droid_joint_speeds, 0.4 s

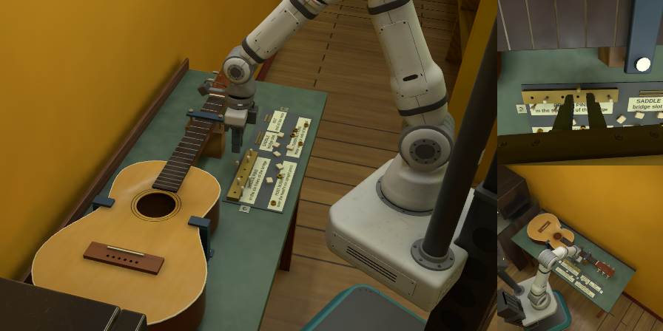R joints -25 21 122 0 37 -6, 453 182 80, 0 0 -100, 52 -85 0, 18. Torso joints 429. Base. Camera -341 1083 940, 51 -61 -61, -74 -67 5

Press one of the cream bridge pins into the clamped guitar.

[-0.01, 0.18, 0.06, 0.01, -0.25, 0.11, 0.84, 0.000, 0.000, 0.000, 0.000]
